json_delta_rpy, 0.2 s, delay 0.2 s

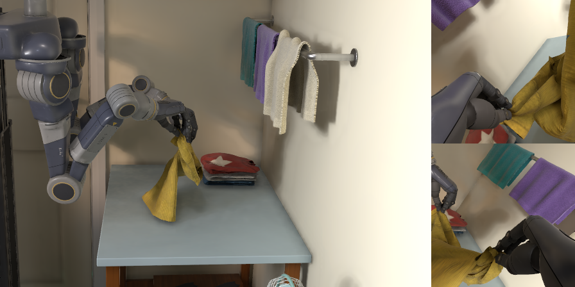R 418 -74 292, 41 34 -85, 65 54 53, 0, tips 14 43 124, 23 54 126, 4 55 125, -13 48 122, -28 50 109. L 470 203 184, 29 -15 -95, -82 47 -33, 0, tips 15 -43 125, 22 -54 127, 3 -50 126, -13 -47 122, -28 -49 109. Base. Camera 312 -1672 740, 13 95 -29, 99 -12 5

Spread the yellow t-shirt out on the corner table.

{"right": {"position": {"x": 23.3, "y": -18.0, "z": 16.1}, "rotation": {"roll": 1.5, "pitch": -1.8, "yaw": -4.9}}, "left": {"position": {"x": 13.9, "y": 1.2, "z": 36.2}, "rotation": {"roll": -2.3, "pitch": -4.6, "yaw": 2.5}}}
